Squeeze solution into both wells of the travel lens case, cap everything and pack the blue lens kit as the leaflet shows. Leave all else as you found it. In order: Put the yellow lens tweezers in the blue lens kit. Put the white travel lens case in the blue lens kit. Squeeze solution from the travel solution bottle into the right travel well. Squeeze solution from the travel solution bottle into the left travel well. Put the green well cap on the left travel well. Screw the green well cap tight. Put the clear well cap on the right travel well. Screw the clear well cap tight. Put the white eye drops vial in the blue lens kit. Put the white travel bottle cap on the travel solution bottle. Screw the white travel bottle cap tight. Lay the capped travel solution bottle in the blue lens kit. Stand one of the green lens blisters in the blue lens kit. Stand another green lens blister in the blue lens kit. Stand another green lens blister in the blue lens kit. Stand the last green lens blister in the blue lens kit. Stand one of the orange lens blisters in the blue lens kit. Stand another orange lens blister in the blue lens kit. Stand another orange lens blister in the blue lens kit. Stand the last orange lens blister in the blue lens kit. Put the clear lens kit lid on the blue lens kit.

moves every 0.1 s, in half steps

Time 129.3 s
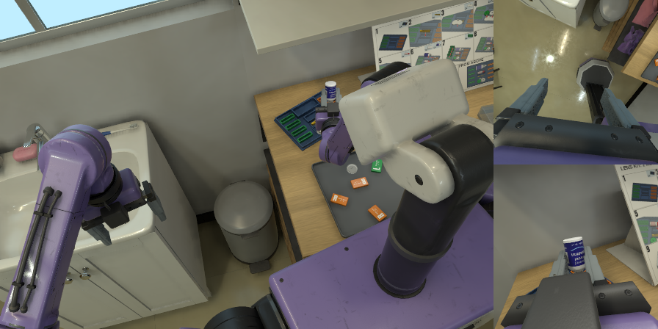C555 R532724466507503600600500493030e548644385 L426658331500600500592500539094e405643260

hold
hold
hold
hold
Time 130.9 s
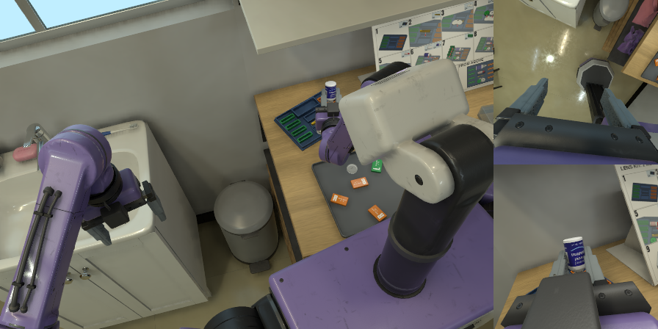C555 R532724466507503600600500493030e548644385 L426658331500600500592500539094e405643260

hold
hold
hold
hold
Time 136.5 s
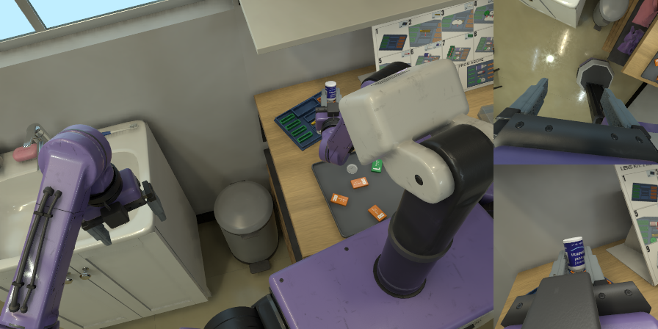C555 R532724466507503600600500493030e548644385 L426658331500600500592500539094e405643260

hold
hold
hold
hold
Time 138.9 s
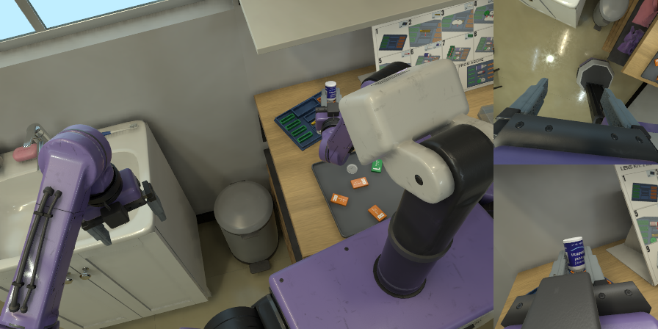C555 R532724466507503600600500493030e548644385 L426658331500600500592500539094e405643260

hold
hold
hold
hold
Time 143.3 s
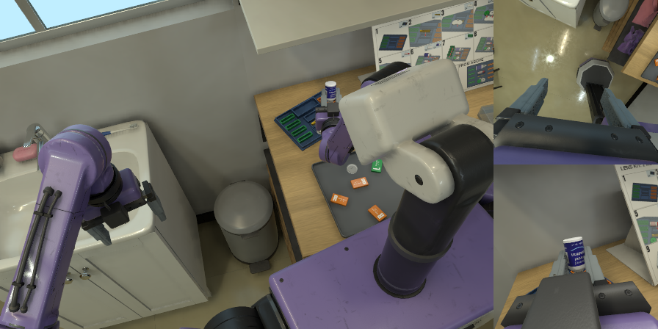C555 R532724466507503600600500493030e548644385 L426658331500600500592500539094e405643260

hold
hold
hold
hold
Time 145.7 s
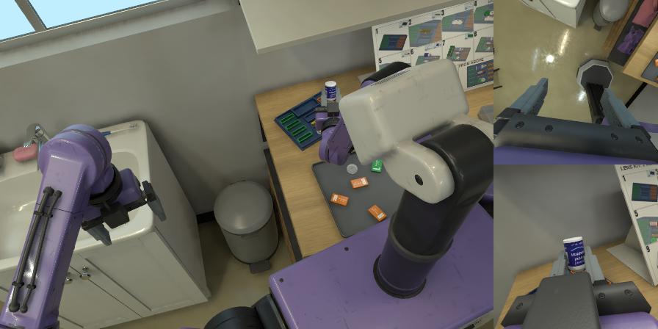C555 R532724466507503600600500493030e548644385 L426658331500600500592500539094e405643260

hold
hold
hold
hold
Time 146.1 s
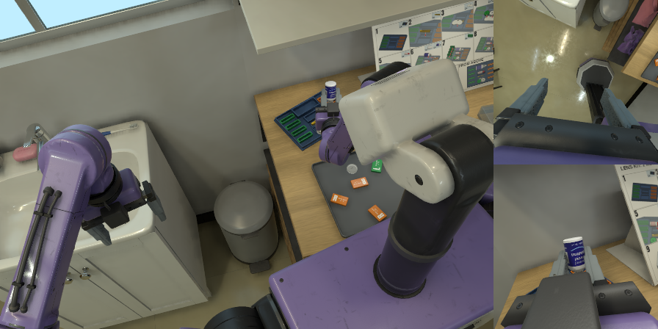C555 R532724466507503600600500493030e548644385 L426658331500600500592500539094e405643260

hold
hold
hold
hold
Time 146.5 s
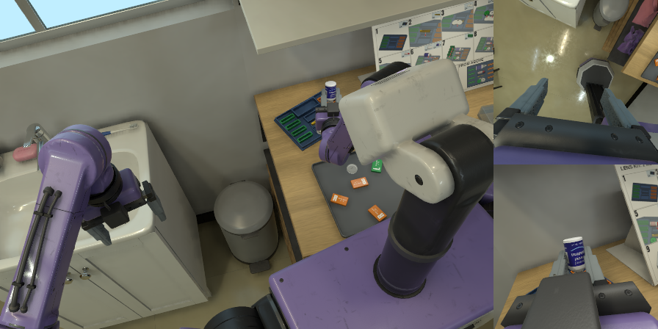C555 R532724466507503600600500493030e548644385 L426658331500600500592500539094e405643260

hold
hold
hold
hold
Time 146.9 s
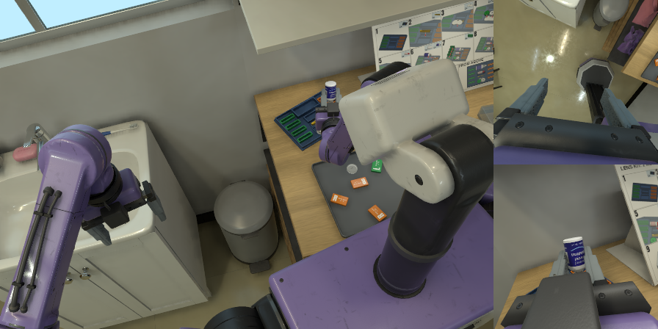C555 R532724466507503600600500493030e548644385 L426658331500600500592500539094e405643260

hold
hold
hold
hold
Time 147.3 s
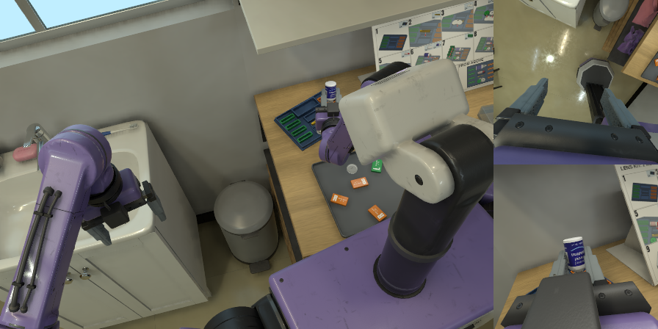C555 R532724466507503600600500493030e548644385 L426658331500600500592500539094e405643260

hold
hold
hold
hold
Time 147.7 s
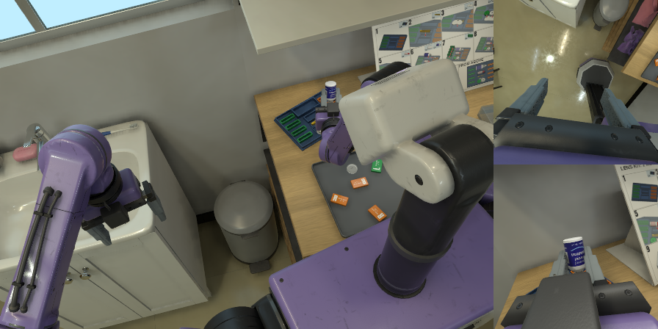C555 R532724466507503600600500493030e548644385 L426658331500600500592500539094e405643260

hold
hold
hold
hold
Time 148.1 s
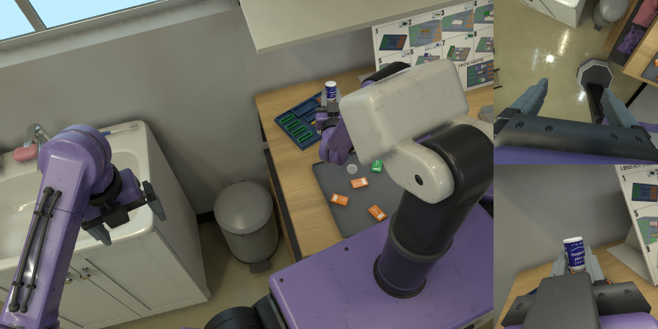C555 R532724466507503600600500493030e548644385 L426658331500600500592500539094e405643260

hold
hold
hold
hold
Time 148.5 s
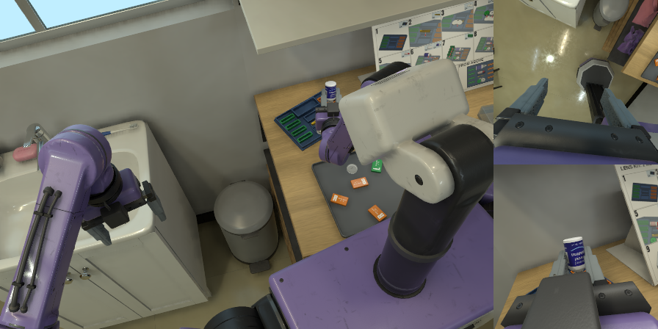C555 R532724466507503600600500493030e548644385 L426658331500600500592500539094e405643260

hold
hold
hold
hold
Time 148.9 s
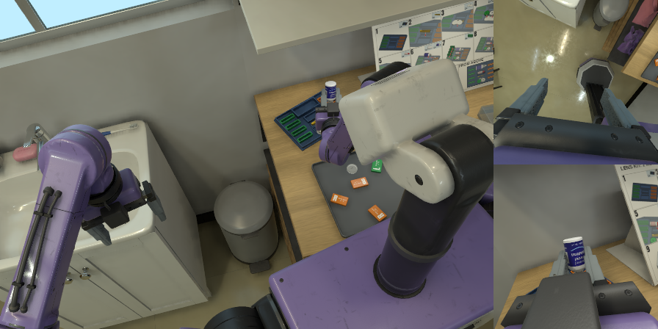C555 R532724466507503600600500493030e548644385 L426658331500600500592500539094e405643260

hold
hold
hold
hold
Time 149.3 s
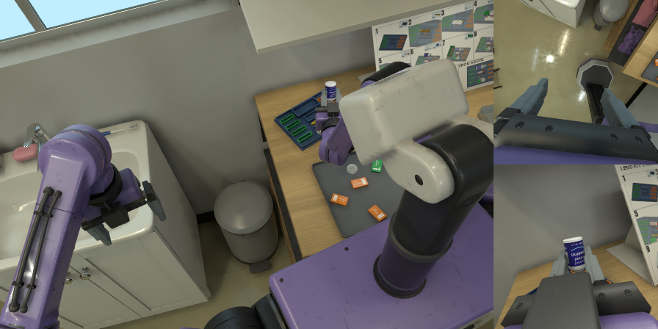C555 R532724466507503600600500493030e548644385 L426658331500600500592500539094e405643260

hold
hold
hold
hold
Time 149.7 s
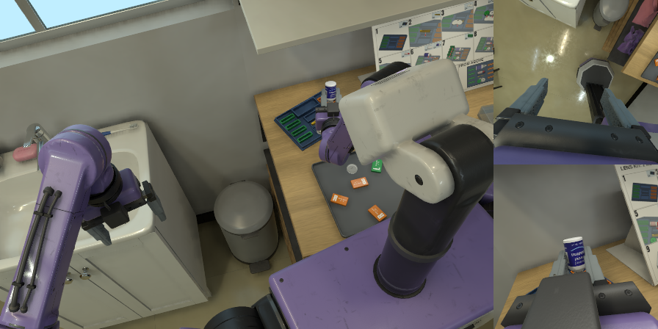C555 R532724466507503600600500493030e548644385 L426658331500600500592500539094e405643260

hold
hold
hold
hold
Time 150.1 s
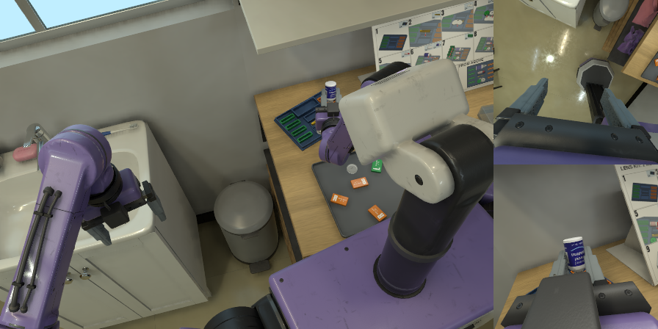C555 R532724466507503600600500493030e548644385 L426658331500600500592500539094e405643260

hold
hold
hold
hold
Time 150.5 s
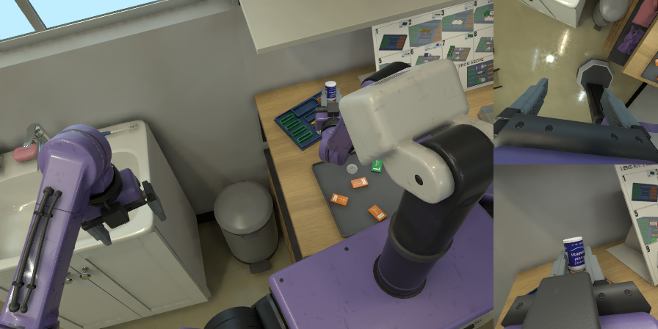C555 R532724466507503600600500493030e548644385 L426658331500600500592500539094e405643260

hold
hold
hold
hold
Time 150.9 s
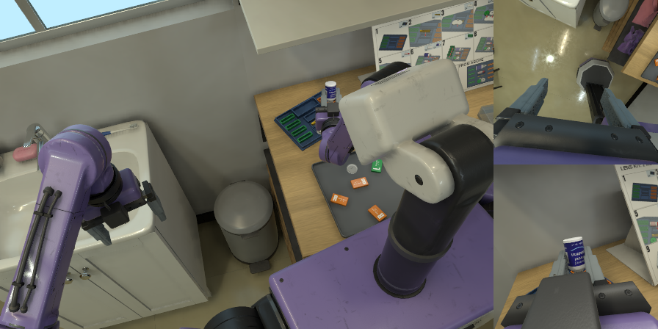C555 R532724466507503600600500493030e548644385 L426658331500600500592500539094e405643260

hold
hold
hold
hold
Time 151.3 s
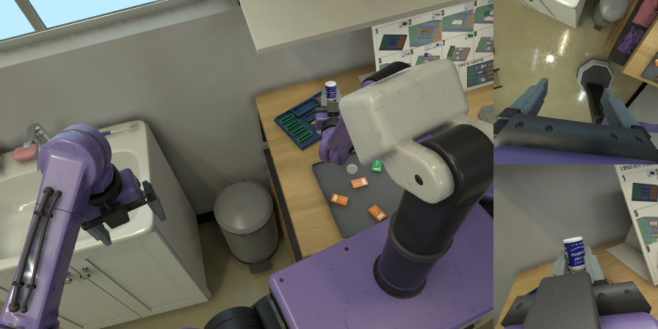C555 R532724466507503600600500493030e548644385 L426658331500600500592500539094e405643260

hold
hold
hold
hold
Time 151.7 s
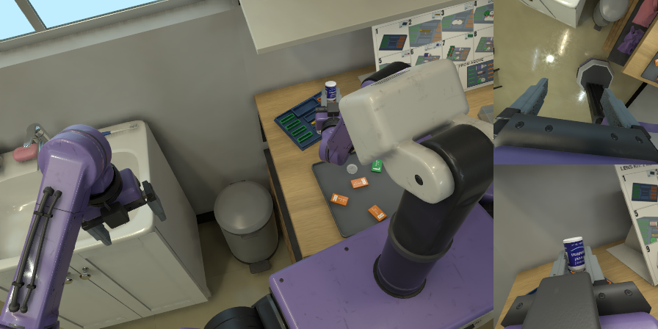C555 R532724466507503600600500493030e548644385 L426658331500600500592500539094e405643260

hold
hold
hold
hold
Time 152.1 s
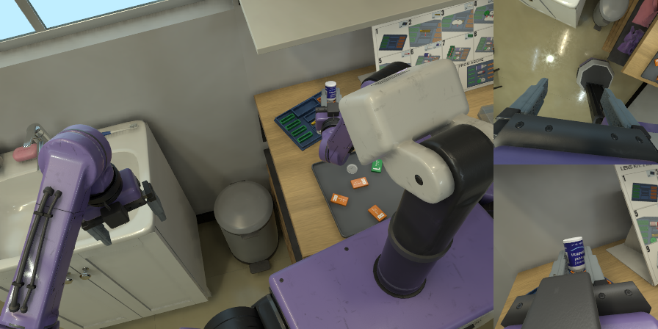C555 R532724466507503600600500493030e548644385 L426658331500600500592500539094e405643260

hold
hold
hold
hold
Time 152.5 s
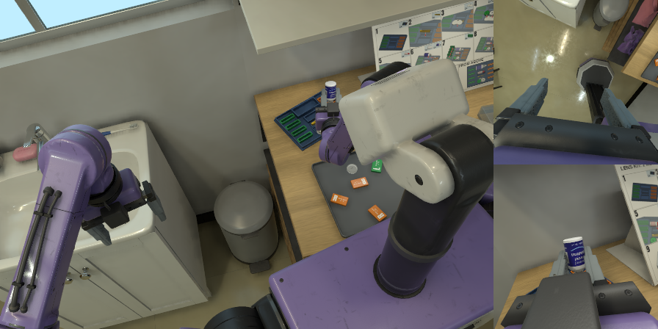C555 R532724466507503600600500493030e548644385 L426658331500600500592500539094e405643260

hold
hold
hold
hold
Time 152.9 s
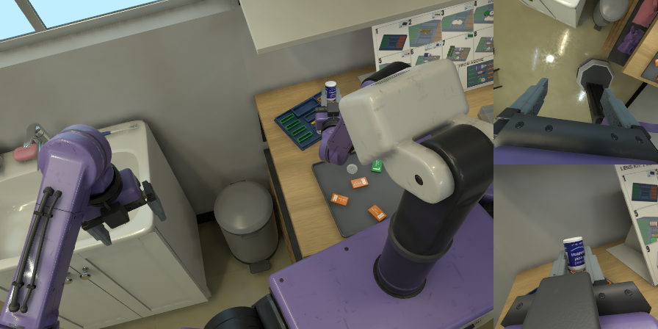C555 R532724466507503600600500493030e548644385 L426658331500600500592500539094e405643260

hold
hold
hold
hold
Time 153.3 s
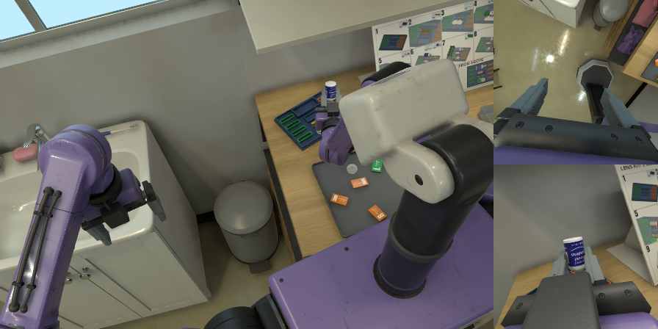C555 R532724466507503600600500493030e548644385 L426658331500600500592500539094e405643260

hold
hold
hold
hold
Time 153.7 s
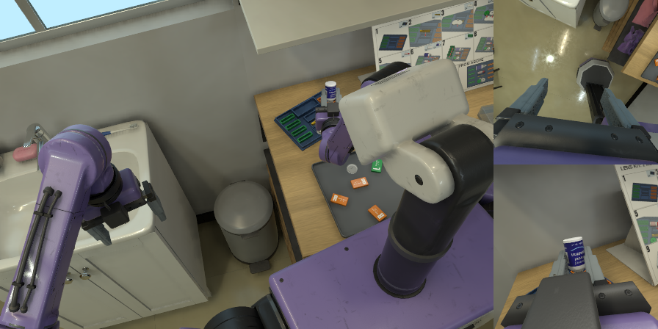C555 R532724466507503600600500493030e548644385 L426658331500600500592500539094e405643260

hold
hold
hold
hold
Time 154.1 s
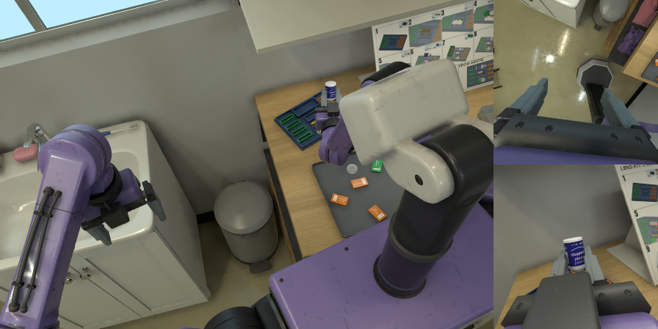C555 R532724466507503600600500493030e548644385 L426658331500600500592500539094e405643260

hold
hold
hold
hold
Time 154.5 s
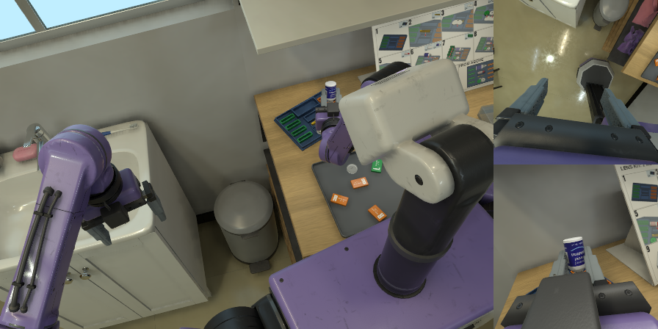C555 R532724466507503600600500493030e548644385 L426658331500600500592500539094e405643260

hold
hold
hold
hold
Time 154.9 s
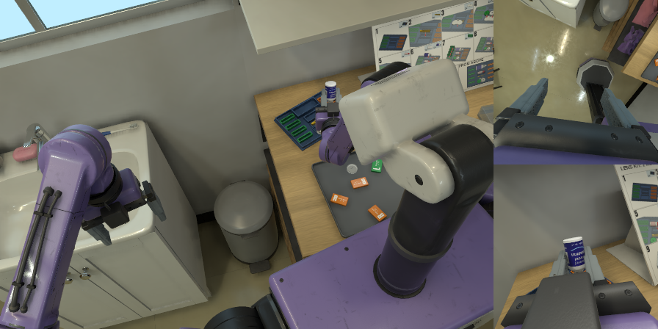C555 R532724466507503600600500493030e548644385 L426658331500600500592500539094e405643260

hold
hold
hold
hold
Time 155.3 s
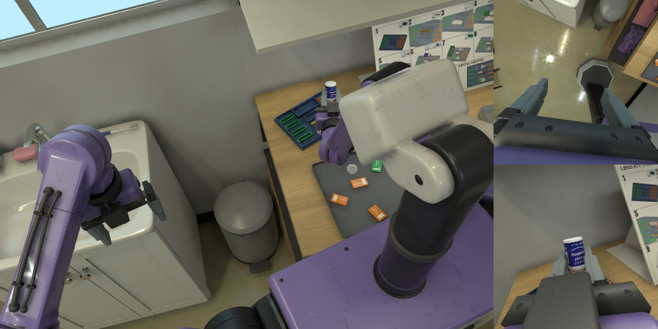C555 R532724466507503600600500493030e548644385 L426658331500600500592500539094e405643260

hold
hold
hold
hold
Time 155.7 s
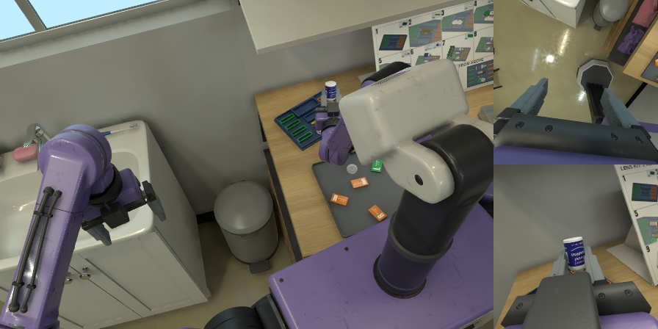C555 R532724466507503600600500493030e548644385 L426658331500600500592500539094e405643260

hold
hold
hold
hold
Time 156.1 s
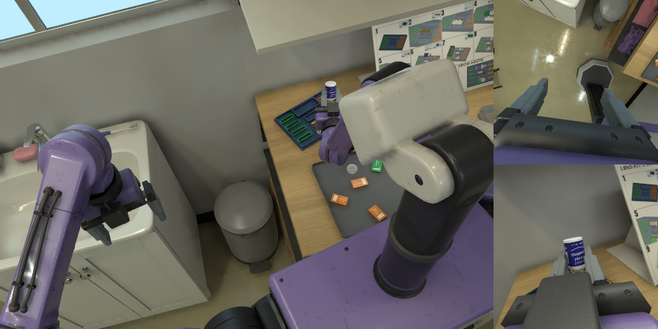C555 R532724466507503600600500493030e548644385 L426658331500600500592500539094e405643260

hold
hold
hold
hold
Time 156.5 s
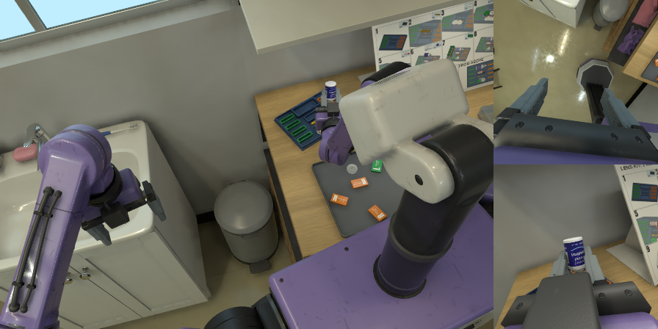C555 R532724466507503600600500493030e548644385 L426658331500600500592500539094e405643260

hold
hold
hold
hold
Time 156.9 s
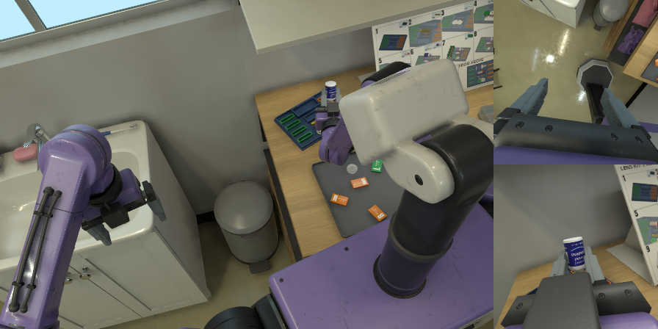C555 R532724466507503600600500493030e548644385 L426658331500600500592500539094e405643260

hold
hold
hold
hold
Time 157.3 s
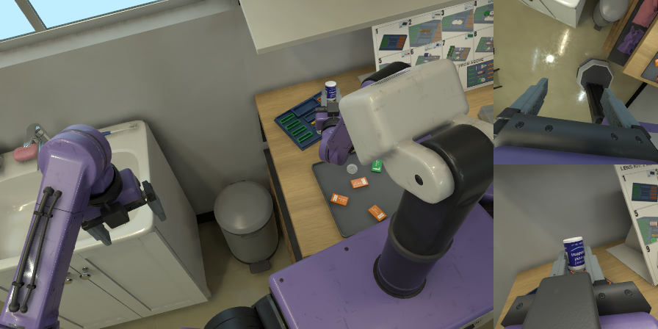C555 R532724466507503600600500493030e548644385 L426658331500600500592500539094e405643260

hold
hold
hold
hold
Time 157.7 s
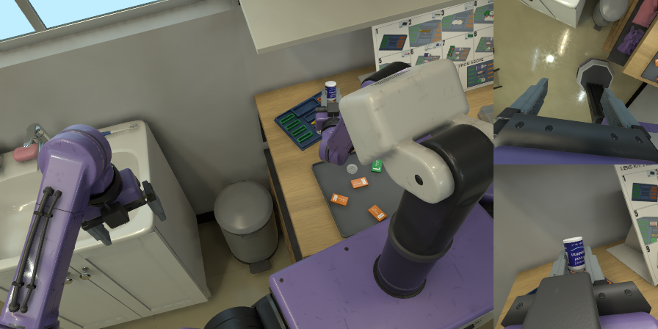C555 R532724466507503600600500493030e548644385 L426658331500600500592500539094e405643260

hold
hold
hold
hold
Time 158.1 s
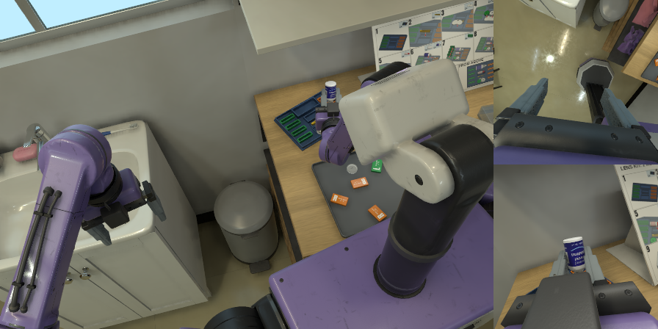C555 R532724466507503600600500493030e548644385 L426658331500600500592500539094e405643260

hold
hold
hold
hold
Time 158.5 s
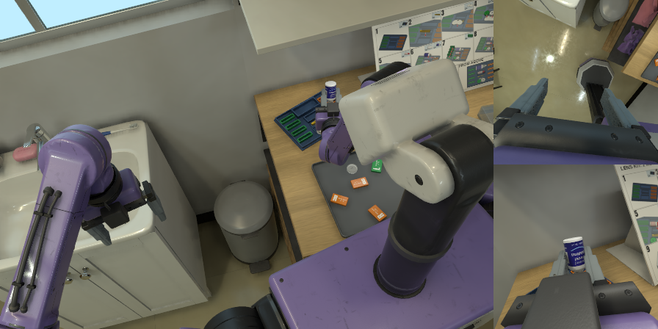C555 R532724466507503600600500493030e548644385 L426658331500600500592500539094e405643260

hold
hold
hold
hold
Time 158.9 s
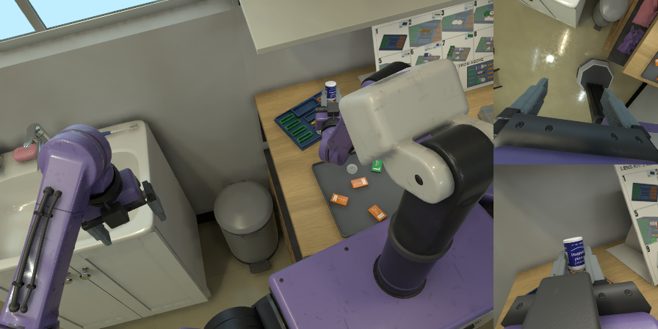C555 R532724466507503600600500493030e548644385 L426658331500600500592500539094e405643260

hold
hold
hold
hold
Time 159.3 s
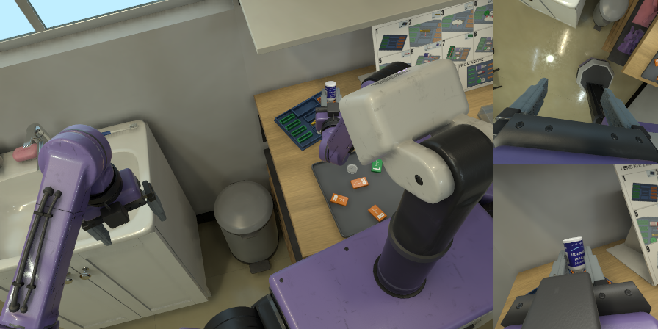C555 R532724466507503600600500493030e548644385 L426658331500600500592500539094e405643260

hold
hold
hold
hold
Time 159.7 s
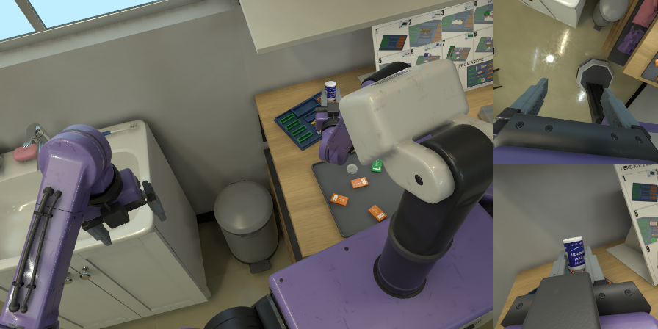C555 R532724466507503600600500493030e548644385 L426658331500600500592500539094e405643260

hold
hold
hold
hold
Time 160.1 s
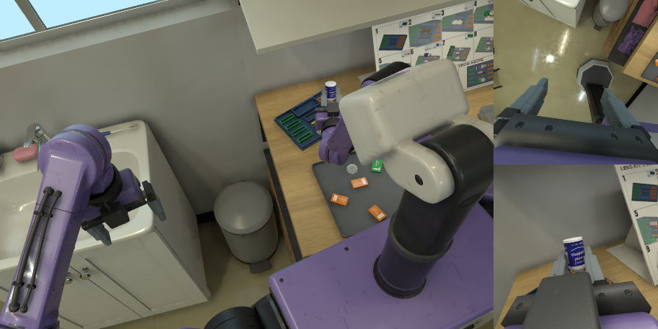C555 R532724466507503600600500493030e548644385 L426658331500600500592500539094e405643260

hold
hold
hold
hold
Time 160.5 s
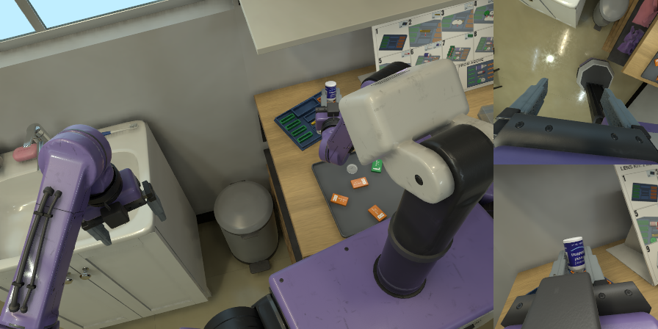C555 R532724466507503600600500493030e548644385 L426658331500600500592500539094e405643260

hold
hold
hold
hold
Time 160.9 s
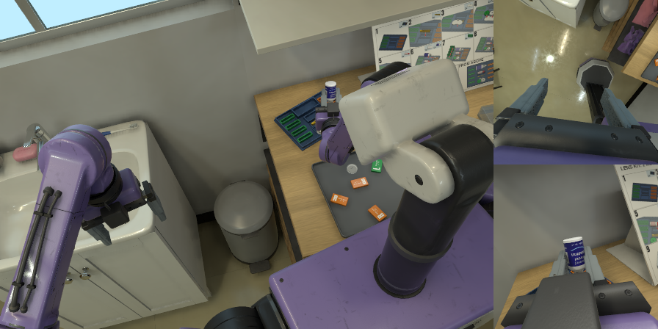C555 R532724466507503600600500493030e548644385 L426658331500600500592500539094e405643260

hold
hold
hold
hold
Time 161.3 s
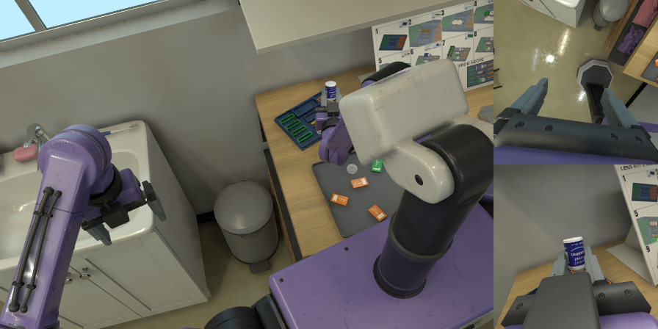C555 R532724466507503600600500493030e548644385 L426658331500600500592500539094e405643260

hold
hold
hold
hold
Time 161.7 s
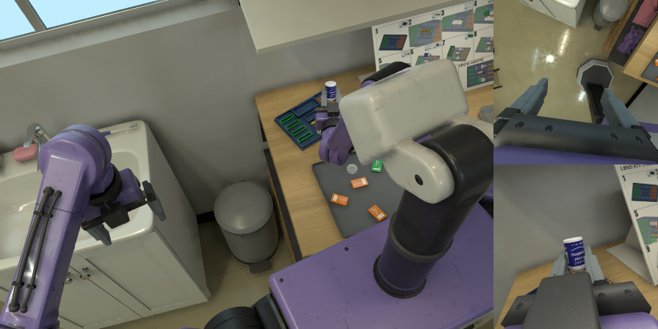C555 R532724466507503600600500493030e548644385 L426658331500600500592500539094e405643260

hold
hold
hold
hold
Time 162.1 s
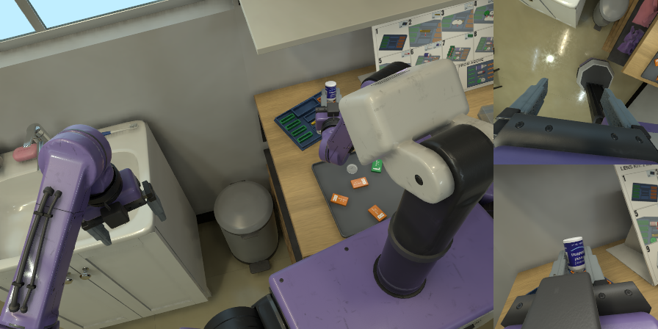C555 R532724466507503600600500493030e548644385 L426658331500600500592500539094e405643260

hold
hold
hold
hold
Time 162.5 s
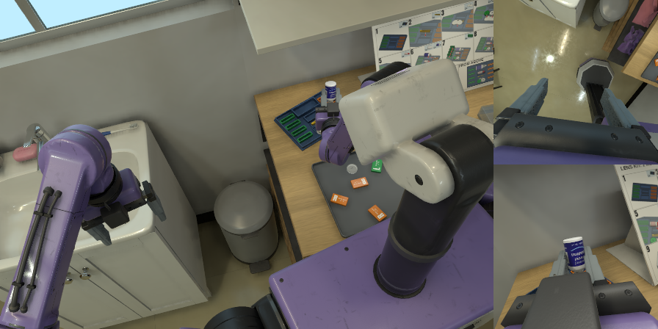C555 R532724466507503600600500493030e548644385 L426658331500600500592500539094e405643260

hold
hold
hold
hold
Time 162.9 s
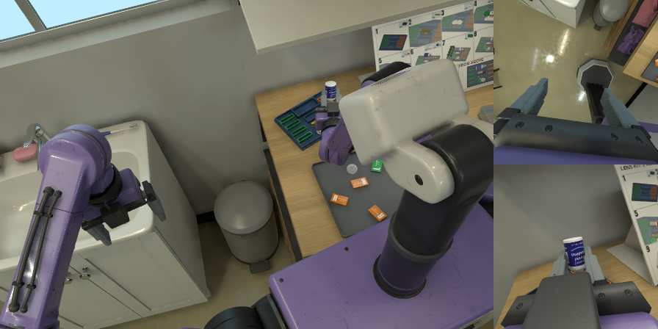C555 R532724466507503600600500493030e548644385 L426658331500600500592500539094e405643260

hold
hold
hold
hold
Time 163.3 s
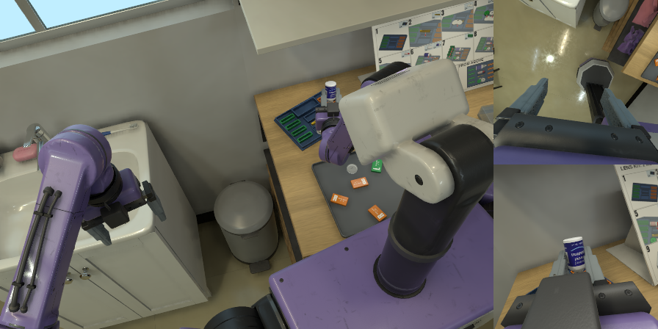C555 R532724466507503600600500493030e548644385 L426658331500600500592500539094e405643260

hold
hold
hold
hold
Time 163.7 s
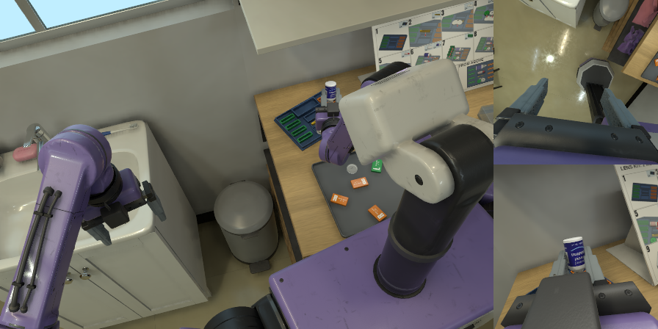C555 R532724466507503600600500493030e548644385 L426658331500600500592500539094e405643260

hold
hold
hold
hold
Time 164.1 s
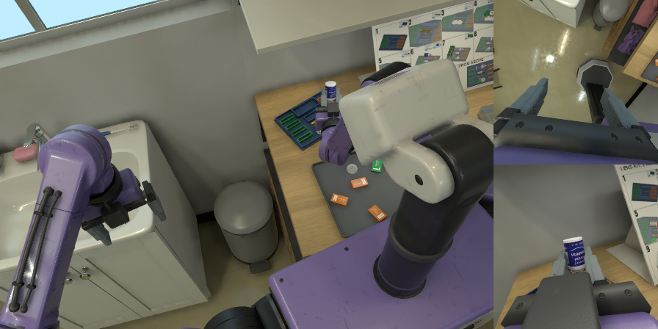C555 R532724466507503600600500493030e548644385 L426658331500600500592500539094e405643260

hold
hold
hold
hold
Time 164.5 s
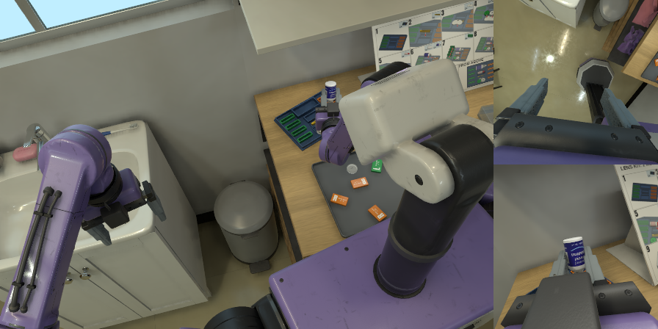C555 R532724466507503600600500493030e548644385 L426658331500600500592500539094e405643260

hold
hold
hold
hold
